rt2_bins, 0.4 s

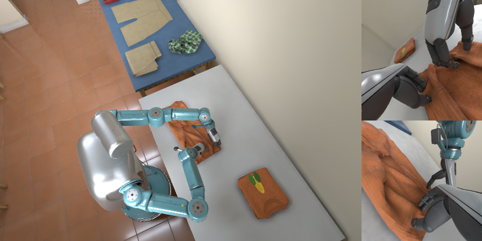R 508 -130 828, -5 -1 -100, 96 27 -5, 34, tips 15 22 124, 21 72 126, 4 71 126. L 634 -111 818, 0 0 -100, -14 99 0, 18, tips 16 -29 125, 21 -63 125, 4 -61 125. Base. Camera 347 -535 2118, 12 46 -88, 87 -47 -12

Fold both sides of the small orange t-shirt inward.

0 130 128 124 129 126 128 164 128 128 128 128 128 128 128 128 128 128 128 128 128 128 128 214 128 128 128 128 129 128 128 128 128 128 128 128
